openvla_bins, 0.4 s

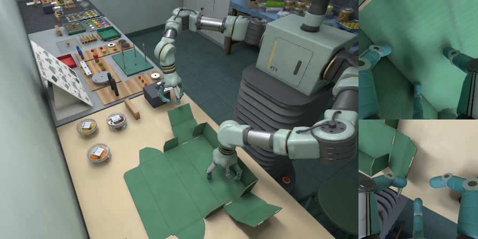R -19 -84 1030, 17 85 49, -35 -41 84, 46, tips 0 -31 133, 27 15 133, -27 15 133. L 175 211 890, 2 69 72, -88 36 -32, 104, tips 0 58 147, 56 -29 146, -50 -30 147. Base. Camera 805, -2 -70 -72

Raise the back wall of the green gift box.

122 129 119 139 155 147 63 128 132 128 124 125 128 133 126 128 128 128 128 128 128 128 159 128 128 128 124 128 128 128 129 128 128 128 128
